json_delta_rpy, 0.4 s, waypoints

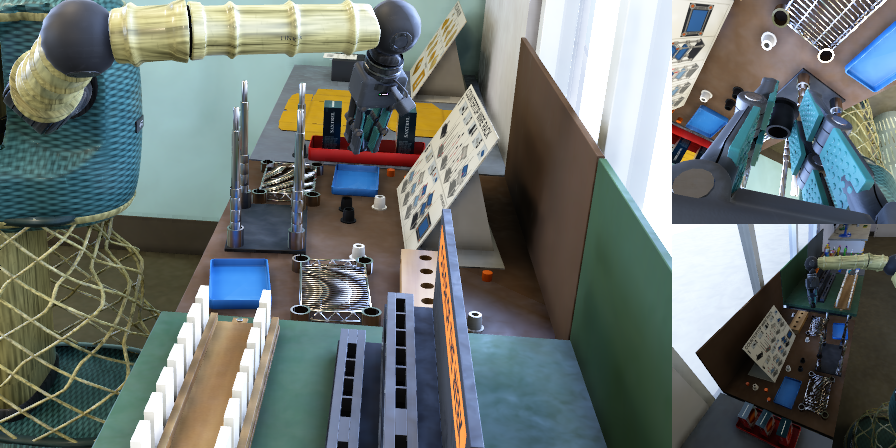R 715 -435 280, -18 38 -91, -90 -44 -1, 23. Base. Camera 747 -2013 753, -4 93 -38, 100 6 5

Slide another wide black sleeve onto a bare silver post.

{"arm": {"position": {"x": -129.9, "y": 49.8, "z": 45.4}, "rotation": {"roll": 0.3, "pitch": 0.5, "yaw": 5.6}, "grip": 0.13}, "base": {"forward": -0.1, "left": 0.0, "turn_left": 0.0}}
